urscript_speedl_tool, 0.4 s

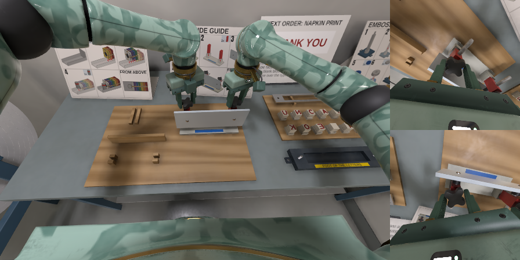R 149 380 389, -1 100 -1, -89 -1 -45, 42. L -31 377 382, -1 100 -1, 88 1 48, 42. Base. Camera 1384, 0 82 57, 100 0 0

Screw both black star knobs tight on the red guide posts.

speedl(in_tool([0.001, 0.001, 0.001, 0.00, 0.00, 0.16]), a=5) # right
rq_move(180) # right
speedl(in_tool([-0.001, 0.000, -0.001, 0.00, 0.01, 0.14]), a=5) # left
rq_move(175) # left
set_base([0.000, 0.000, 0.000])
